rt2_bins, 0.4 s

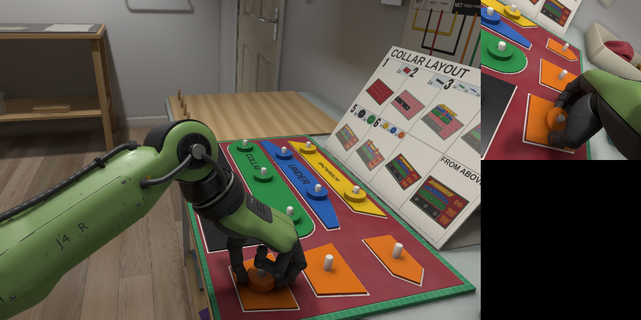R 560 -368 31, 0 1 -100, 76 -65 -1, 35, tips 15 21 125, 24 71 125, 6 71 125, -10 43 56. Base. Camera 282 -616 397, 61 65 -45, 74 -67 3

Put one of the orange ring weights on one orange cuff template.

0 128 128 128 128 128 128 136 128 121 128 128 134 128 128 134 129 128 128 129 128 128 128
